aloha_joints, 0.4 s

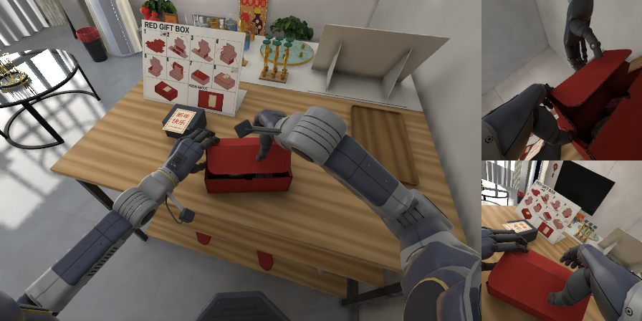R joints 34 54 -66 120 26 -92 60, 480 -66 186, 19 22 -96, 98 0 19, 68, tips 15 5 125, 21 88 126, 4 88 125, -13 88 121, -28 91 109. L joints 80 38 -110 109 21 -5 10, 507 65 123, 67 -42 -62, -46 41 -78, 63, tips 14 -9 125, 21 -87 126, 4 -88 125, -13 -86 121, -27 -85 110. Torso joints 540. Base. Head -3 52. Camera 106 -3 594, 61 -3 -79, -5 -100 0
[1.402, 0.657, -1.918, 1.911, 0.361, -0.093, 0.169, 0.66, 0.014, -0.009, 0.125, 0.021, -0.087, 0.126, 0.004, -0.088, 0.125, -0.013, -0.086, 0.121, -0.027, -0.085, 0.110, 0.594, 0.942, -1.149, 2.102, 0.448, -1.609, 1.040, 0.71, 0.015, 0.005, 0.125, 0.021, 0.088, 0.126, 0.004, 0.088, 0.125, -0.013, 0.088, 0.121, -0.028, 0.091, 0.109, 0.540, 0.000, 0.000, 0.000, -0.048, 0.907]

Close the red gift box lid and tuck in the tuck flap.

[1.403, 0.649, -1.925, 1.892, 0.354, -0.076, 0.163, 0.51, 0.016, -0.018, 0.124, 0.021, -0.079, 0.126, 0.004, -0.080, 0.125, -0.013, -0.077, 0.121, -0.027, -0.079, 0.109, 0.596, 0.944, -1.146, 2.103, 0.452, -1.609, 1.037, 0.71, 0.015, 0.005, 0.125, 0.021, 0.088, 0.126, 0.004, 0.089, 0.125, -0.013, 0.089, 0.121, -0.027, 0.091, 0.109, 0.540, 0.000, 0.000, 0.000, -0.048, 0.907]
